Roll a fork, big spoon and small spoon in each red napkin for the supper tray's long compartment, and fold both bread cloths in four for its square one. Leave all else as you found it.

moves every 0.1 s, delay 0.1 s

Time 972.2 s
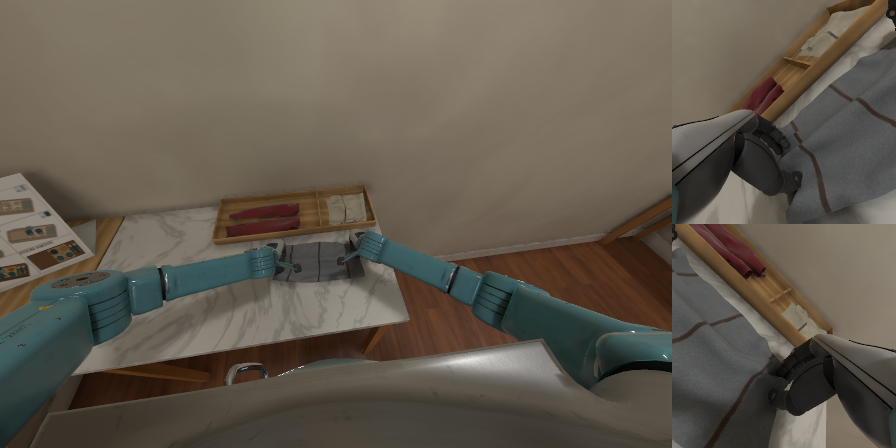C552 R517668350500600500486500599021t516530623i521566625m504566624e575597283 L454668340500600500514500401039t515479624i521425625m504424624e409582275

Rt499490501i500509501m500508501 L499502503t500509500i500492500m500494501
R500501502t500492500i500507500 L499502503t500508500i500492500m500494501
Rt500492500i500507500 Lt500507500m500494501
R500501501t500494500 Lt500503500i501495500m500495501
Rm500502500 Lt500499500
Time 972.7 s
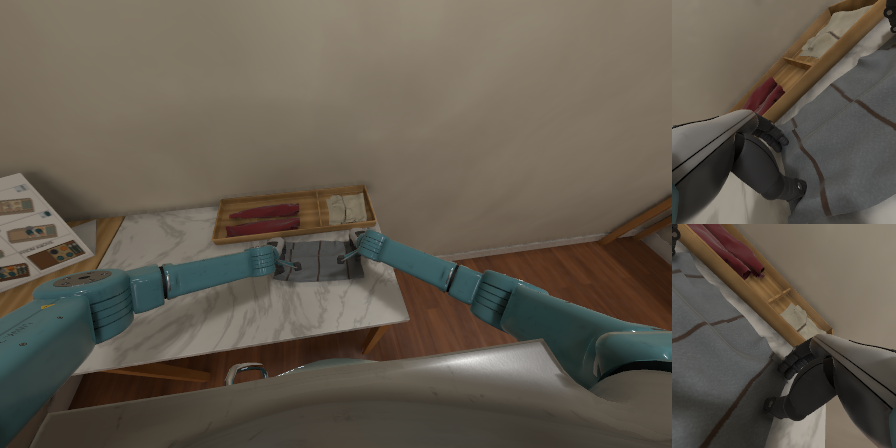C552 R517668351500600500486500599043t515518624i521576625m504575625e575597284 L454668341500600500514500401058t515490624i521417625m504419625e410582276

Lt500497500i500499500m500498500
Rt500499500 Lt500493500i500505500m500502500
Rt501505500i500498500m500499500 Lt501487499i499509500m500505500
Rt501512498i500493499m500496499 Lt501484498i499511499m500506499
Rt501519497i500489498m500494499 Lt501489498m500506499
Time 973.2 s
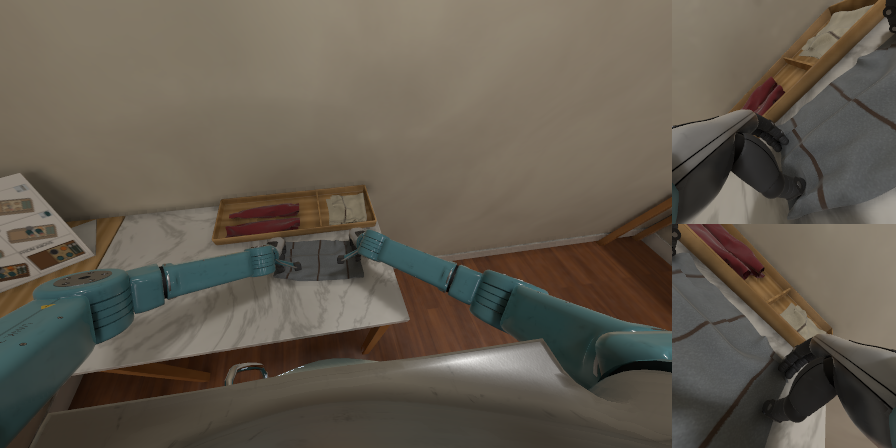C552 R517668351500600500486500599046t515516624i521577625m504576625e575597284 L454668342500600500514500401051t515485624i521419625m504419625e410582276

Rt501516497i500489498m500494499 Lt500495500i500506500m500505500
Rt500508499i500494500m500496500 Lt500500501m500504500
Rt500501500i500498500m500497500 Lt499502501i500501501m500503501
R500498500t499495502i500503501m500500501 L499500500i500501500m500503500
R500496501t499491502i500506501m500503501 L499498500
